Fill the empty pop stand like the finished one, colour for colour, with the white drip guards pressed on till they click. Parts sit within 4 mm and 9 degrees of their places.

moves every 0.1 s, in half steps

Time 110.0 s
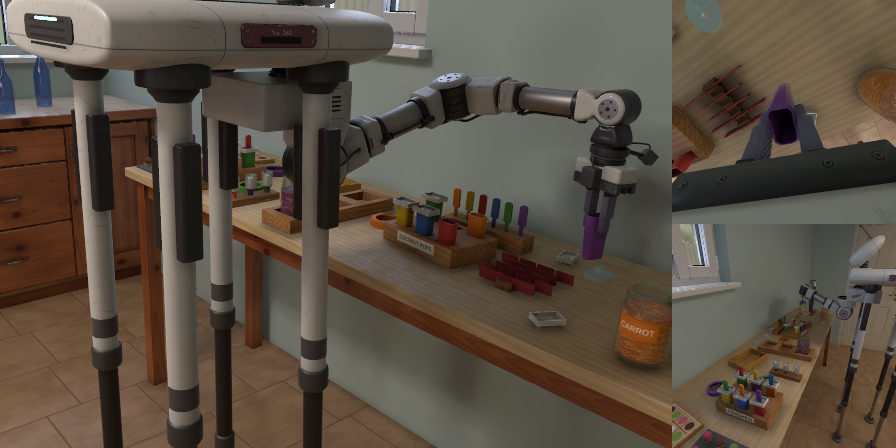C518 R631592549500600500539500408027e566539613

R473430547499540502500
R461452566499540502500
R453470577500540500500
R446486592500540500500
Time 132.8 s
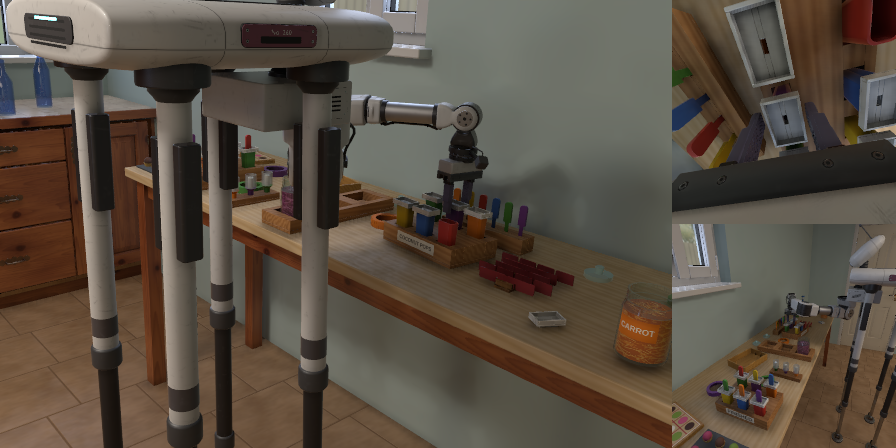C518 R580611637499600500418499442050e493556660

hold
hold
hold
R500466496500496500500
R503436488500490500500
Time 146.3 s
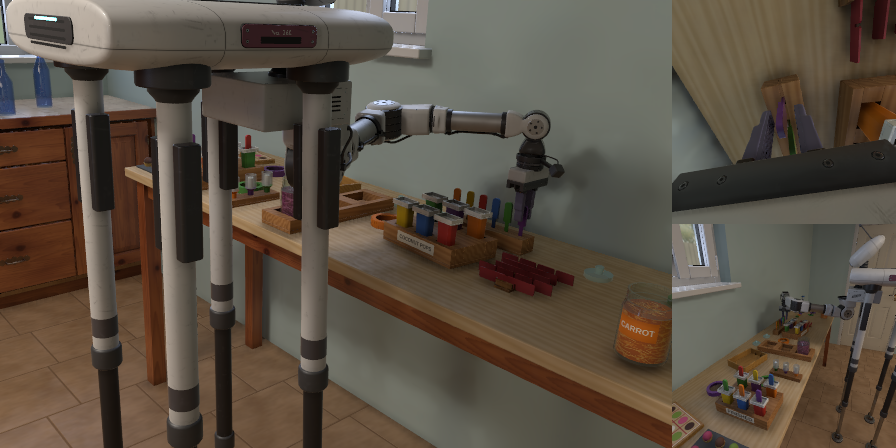C518 R621614632500600500427500432026e532559651

hold
hold
hold
hold
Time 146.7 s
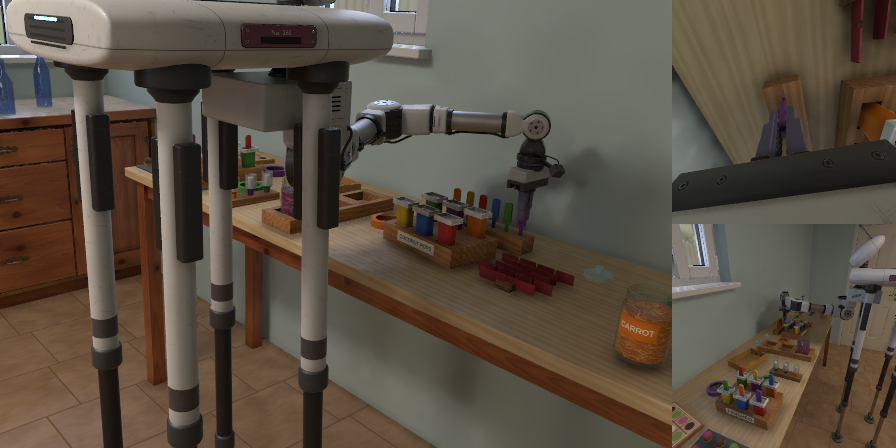C518 R621614632500600500427500432007e532559651

hold
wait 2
R500472500e501492498
R500442500e504480495
R501416498
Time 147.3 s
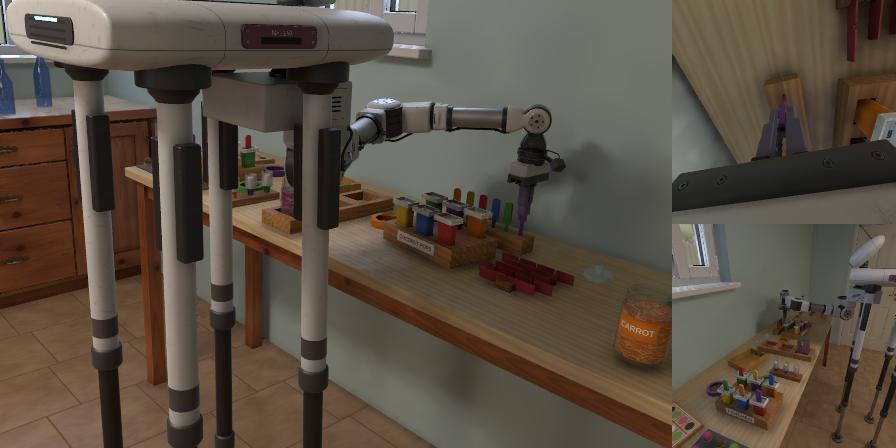C518 R621609632500600500427500432006e532558651

R498408499502502501500
R495400497500504500500
R487396494500504500500
R466402483500504500500
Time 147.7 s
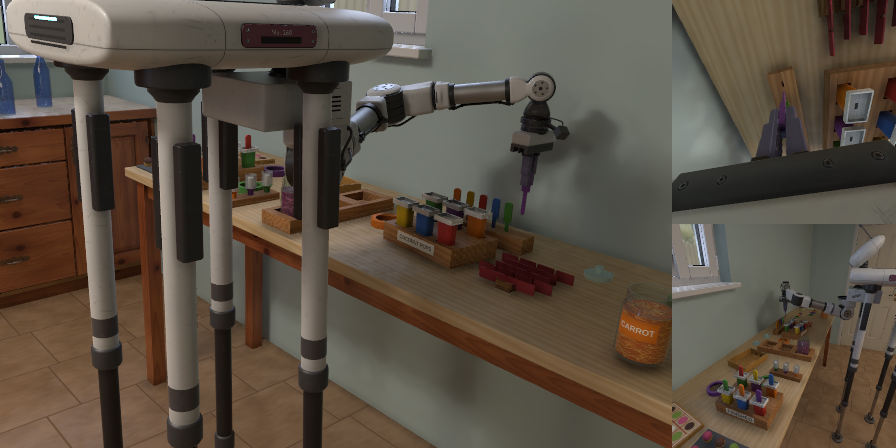C518 R620589631500600500425500433006e532548649

R444416473500506500500
R423442462499506502500
R410466456499504502500
R402488450499504502500
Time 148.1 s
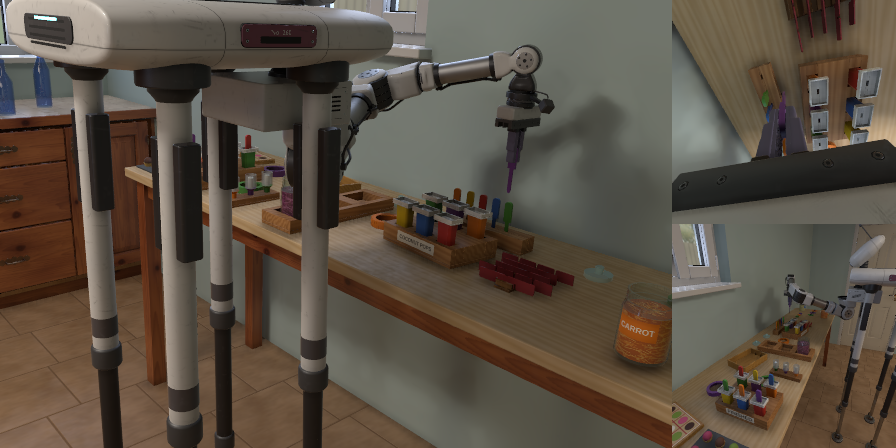C518 R606576624500600500423500436006e522541651

R399498451499504502500
R398502450499504502500
R398504450499504502500
R400512449499506502500
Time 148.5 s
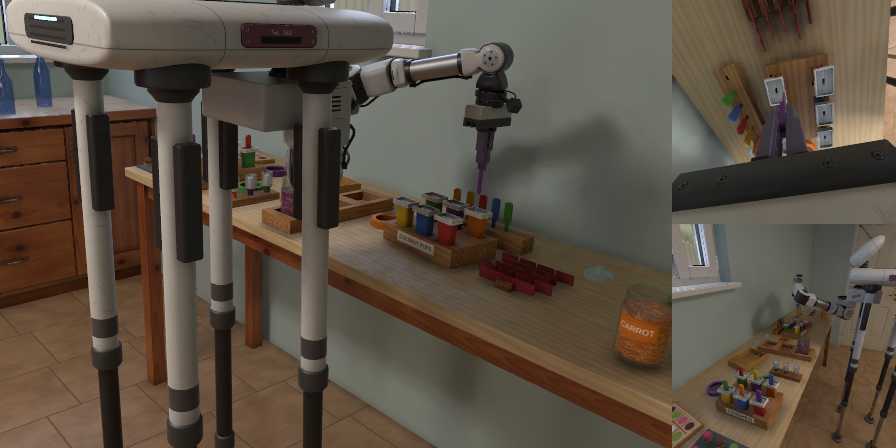C518 R586575615500600501421501439006e508541655

R409522453
R433534465497504501500
R457542479497504501500
R480540490
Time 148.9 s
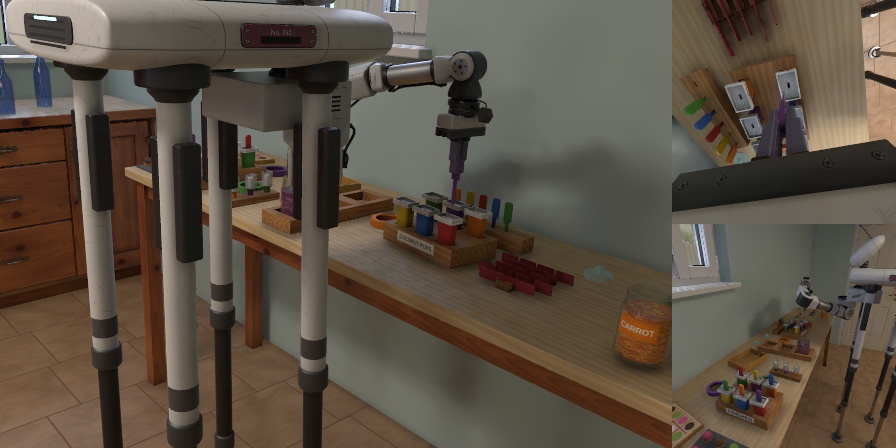C518 R572581608500600500419500441006e498544657

R493532496
R498518499
R500508500
R500502500
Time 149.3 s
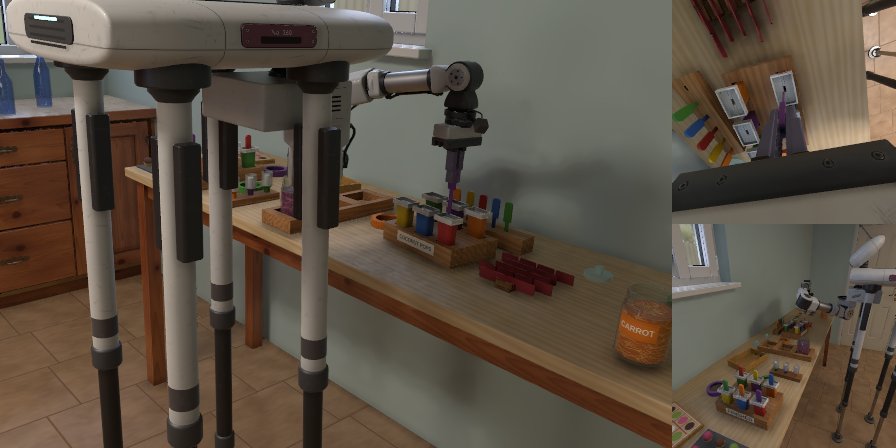C518 R571585607500600500419500441006e498546658

hold
hold
hold
R501506498
R502512496
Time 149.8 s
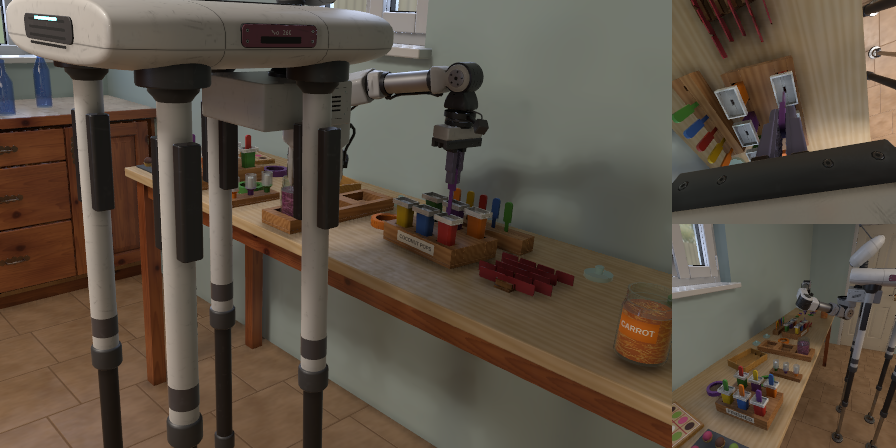C518 R571586607500600500419500441006e498546658

R500512496
R499510497
R500510500
R500510500
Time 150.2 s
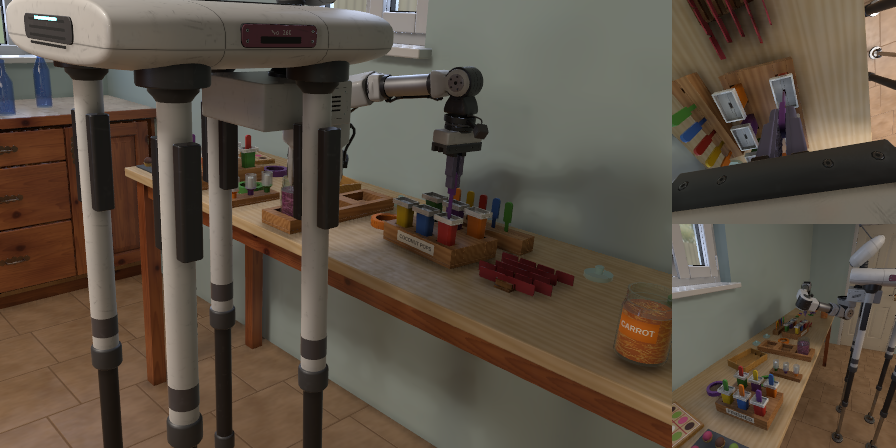C518 R571588607500600500419500441006e498547658

R500510500
R500510500
hold
hold
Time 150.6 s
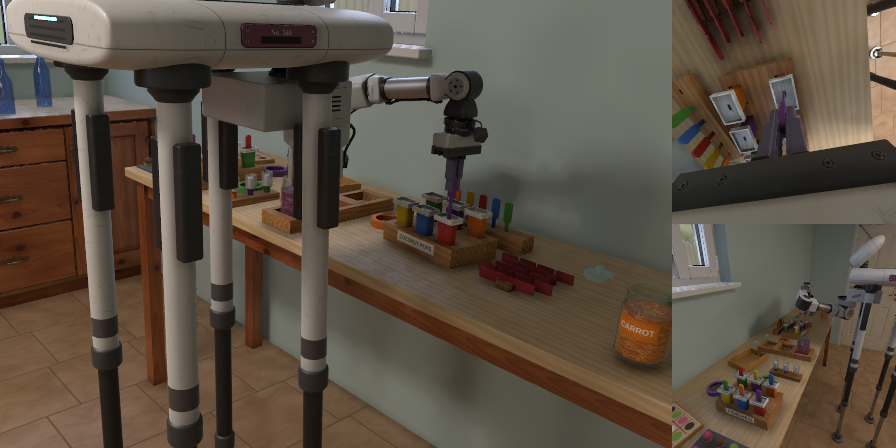C518 R571590606500600500419500441006e498548658

hold
R498524499
R498546499
R500558500
